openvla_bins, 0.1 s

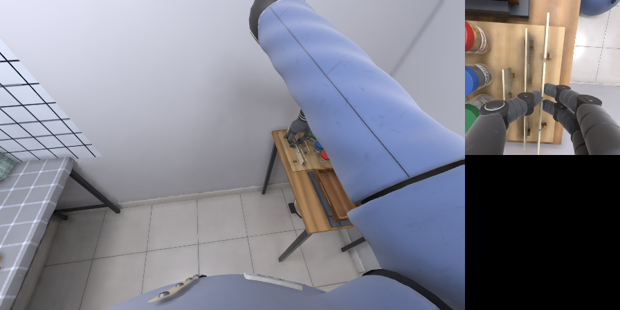R 340 -64 1059, 0 61 79, -99 11 -8, 0, tips 0 -11 176, 15 9 177, -15 8 177. Base. Camera 879, 0 -61 -79

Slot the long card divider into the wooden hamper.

136 136 115 128 127 128 0 128 128 128 128 128 128 128 128 128 128 128 128
